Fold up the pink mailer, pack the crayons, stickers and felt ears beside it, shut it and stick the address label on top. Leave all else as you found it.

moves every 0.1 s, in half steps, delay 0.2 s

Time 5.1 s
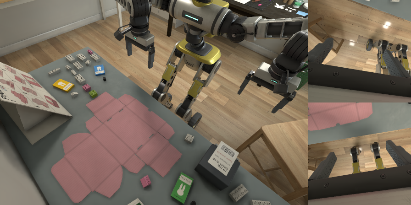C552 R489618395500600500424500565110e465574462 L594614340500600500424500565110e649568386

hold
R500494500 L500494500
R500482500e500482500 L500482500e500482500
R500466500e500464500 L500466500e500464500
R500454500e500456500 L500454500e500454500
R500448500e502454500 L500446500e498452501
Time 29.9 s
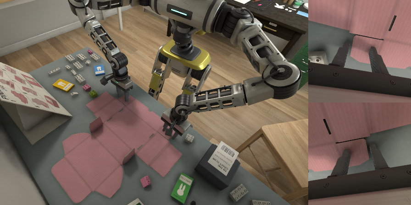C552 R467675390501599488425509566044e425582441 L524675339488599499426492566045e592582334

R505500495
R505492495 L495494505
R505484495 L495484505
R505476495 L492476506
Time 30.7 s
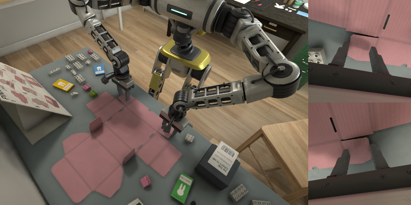C552 R469671389500599488425508566045e426580439 L523672341489599498426492566046e591581334

R492514506 L508514494
R489530510 L511530490
R492534506e500512500 L508534492
R498522500e504506493 L500522500
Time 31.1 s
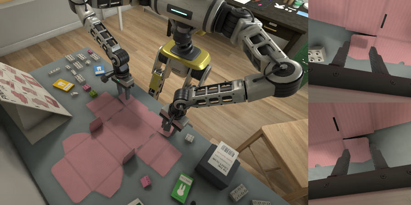C552 R469670389500599488425508566044e425579440 L523670341488599499426492567044e592580334

R506506493 L495506505
R507492496 L492492506500500500503
R505484497 L495484505
R508474494497500497500 L492472506501500502500
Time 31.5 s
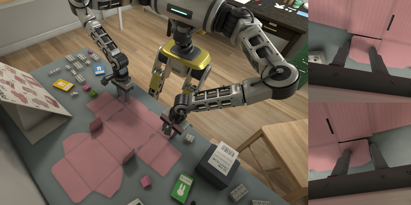C552 R468675389501599488425509566044e426581439 L523675340488599499426491566044e591583334

R511466490495500495500 L489466510504500507500
R516464485492500490500 L484464515510502511500
R521466483489498487500 L479466517511502513500e510488501
R526468478487498486500 L474470522513500514497
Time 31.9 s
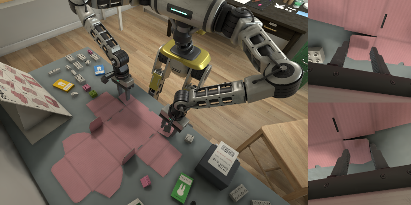C552 R469671389502599487425510566045e425579440 L523671341487599500426490566048e593581334

R527474476487498486497 L473474526513502514494
R532482473486498482500 L468482527515502516500
R535490470484500482496 L465490530516500518496
R535496468482500481500 L465498530517500521500
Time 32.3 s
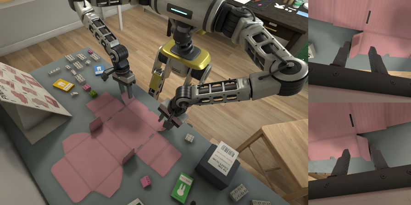C552 R474663384511597478426523564042e424578443 L518663346477597509428477565042e595579335

R535504470482498481496e500522502 L466504529517502521496
R532514473485498484500e503526495 L468514527515502516500
R527522476490500489500e507526487 L471522526510500511500e482518498
R522530479495500495500 L476530523
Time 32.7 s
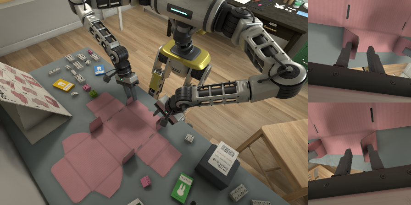C552 R481662378523592468430538560034e424582444 L511662351465592519432461562035e596583335

R518532484 L483532516
R513530489 L489530512
R508524494 L494526507
R503514497 L497514503
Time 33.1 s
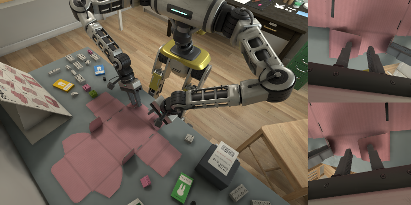C552 R487668373529588463432547557034e426588440 L505668357459588525435453560034e591587335

hold
hold
R483474516510500511504 L515474483492502490503
R467446533520498519521 L529448466483504479509
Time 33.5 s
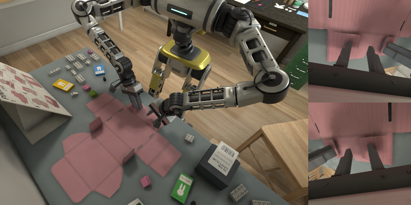C552 R488671372529588463432547557034e427590439 L504671358459588524435454560035e589588335

R465452532519486521500 L525452459481514479500
R472476528518476519517e504454491 L513474464486524480507e490482498
R478492523518472517500e508466485 L499488465488528483500e460478496
R481498520516470517505e511476482 L491496469487528484503
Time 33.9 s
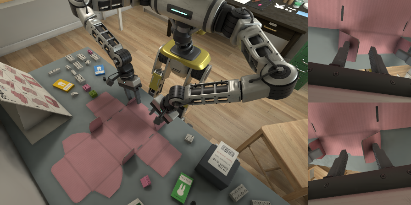C552 R483663377520594473425533558055e426581439 L508663352471594517434467567043e589582334

R486500513511468513500 L485496478490530491500
R492502508505466512500 L483500485492534498504
R495502505501464511500 L480502489493534502500
R497502503499464510503 L477502492495534503503
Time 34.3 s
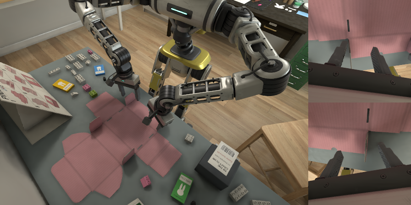C552 R479662381513598488411517542077e428575435 L507662345485598514448480583053e581578334

R498502501499466510500 L473502493495534503500
R498504501500466508500 L471504493493534504503
R498504501500464508500 L472506495493534504500
R500504502499464510504 L472506497493534504503
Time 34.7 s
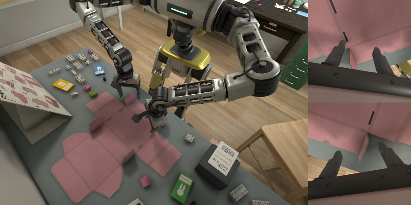C552 R478663382508599491402510516080e429575433 L502662343486598513471483594060e576580334

R498502501499464510500e509488488 L469506500495534505500
R498502501499464510500 L466508504495534505503e467508506
R500504500500464508500 L466512506496534507500e467510506
R500504500500466508503 L466514510496534509500e469512507
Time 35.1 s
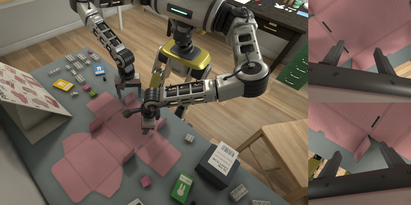C552 R477664382503600492401503489084e431573431 L495663343486598512498487599066e570582335

R498504501499466510500 L466516510496534507500
R500502502499464510500 L465514510498534508505
R500504502499464510500 L466516512498534508500
R498504500500466508504 L464514512496534509503
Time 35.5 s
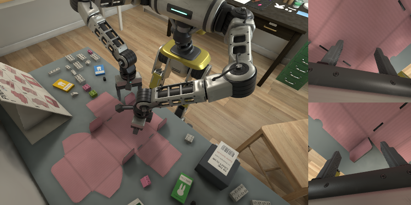C552 R477664382498600492407496463087e432572429 L488666345485598513524491597069e563585337

R500504500500464508500 L464516512496534509500
R500508500499466510500 L464514512496534509503
R498522500500470508500 L466514512498534508500
R496534499500478506500 L468518511498532508500
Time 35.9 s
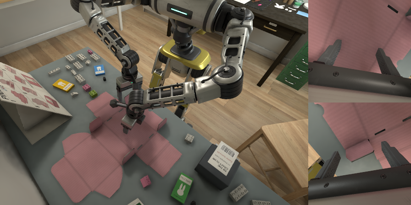C552 R477665383494599491422490439091e434571427 L480670347482597515549495587077e557589339

R496524499499488504500 L480532507497520505500
R498508500 L494542500e485520511
R495496495500500500500e502492499 L500528500500500500500
R488490489 L502526499
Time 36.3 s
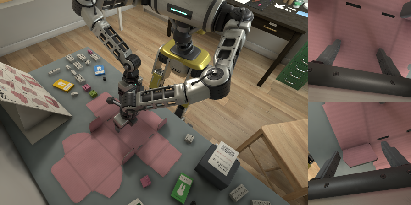C552 R476670383490599489434486426091e435574425 L474674349481597517567500574080e551595342

R485476484
R485462484500500498495
R481456479
R474460473500500500493 L502526500
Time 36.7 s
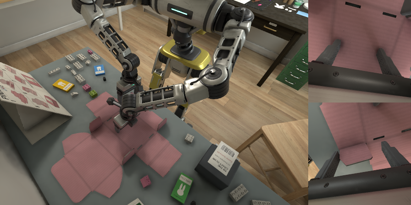C552 R475668381490599489434486426092e435572425 L473675349481597517567500574080e551595343

R471468468
R468476465500502502490
R468482465
R468492465500500500491
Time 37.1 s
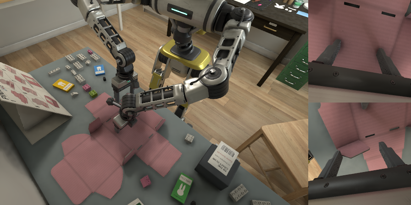C552 R471659377492599490434487426081e434567428 L473675349480597517567500575080e550595343

R470498465503500497500e503504495
R469506467505500495492
R471514468508500494500
R474522471508500492495
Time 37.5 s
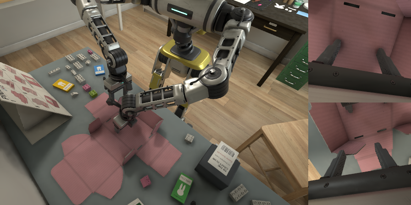C552 R466656371493599492434490426064e434567428 L473675349480597517567500575080e550595343

R476528473508500494500
R477530478505500495500
R485526488
R494520499502500500500
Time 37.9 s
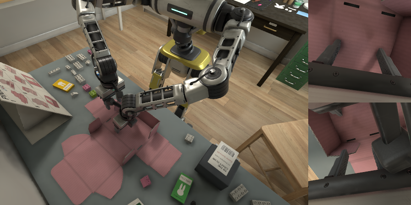C552 R460658365499600498433498426052e435572425 L473675349480597517567500575080e550595343

R500516502
hold
L503522503500500500490
L508500502
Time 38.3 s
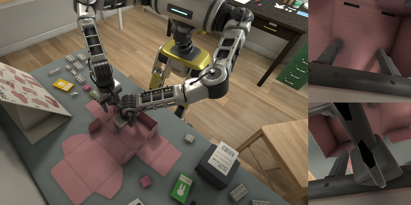C552 R459659363500600500433500426051e436574424 L473675349480597517567500575080e550595343

L513476499500500500480
L512452495
L515436500
L525422508e530446481
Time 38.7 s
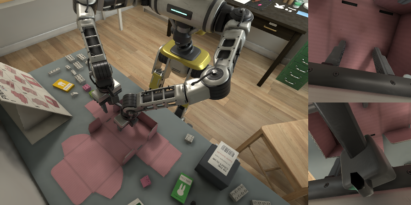C552 R458659362500600500433500426051e436575424 L474674349481597518567500574060e552593341

L538414522500500498504e542440480
L552440546e550450482
L558480564500500500503
L537532559
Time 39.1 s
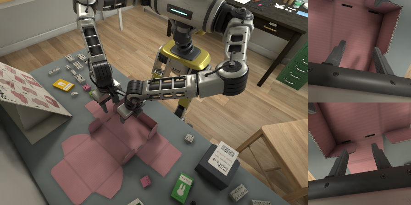C552 R458659363500600500433500426051e436574424 L480656351481597517567500575063e560583337

L509572539
L494594523
L489590512e470548513
L489556501
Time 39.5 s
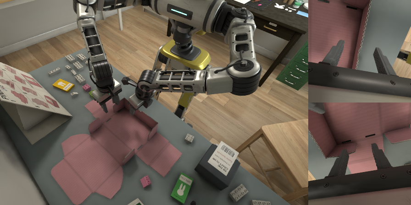C552 R458659363500600500433500426051e436575424 L488661363480597517567501575066e564583336

L493522496500500500464
L495504495
L497500495
L497500497
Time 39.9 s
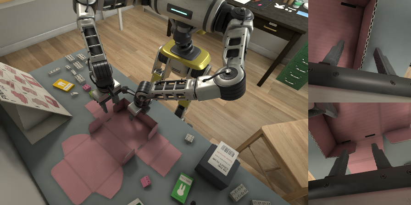C552 R458659363500600500433500426051e436574424 L486674364481597517567500575062e560590338

hold
hold
L500500500500500500470
hold
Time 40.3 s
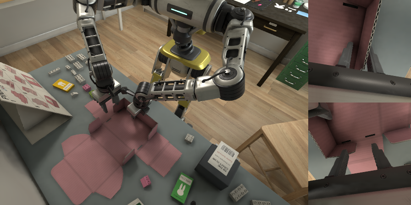C552 R458659363500600500433500426051e436574424 L485674363481597517567500575030e559590338

hold
hold
hold
hold
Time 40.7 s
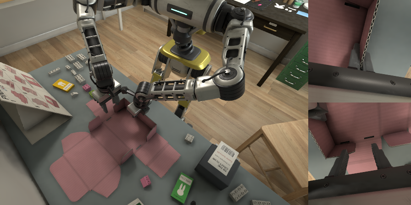C552 R458660363500600500433500425051e436575424 L486674364481597517567500574003e560590338

L499502498
L499512498
L499520498
L499522498
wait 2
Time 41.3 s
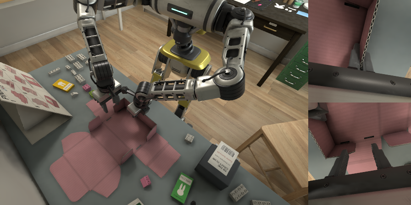C552 R458660363500600500433500425051e436574424 L486674364481597517567500574003e559590338

R495488497502502499519
R484468490503504497540
R464466464500504498536
R444482443e523508473
R439498433
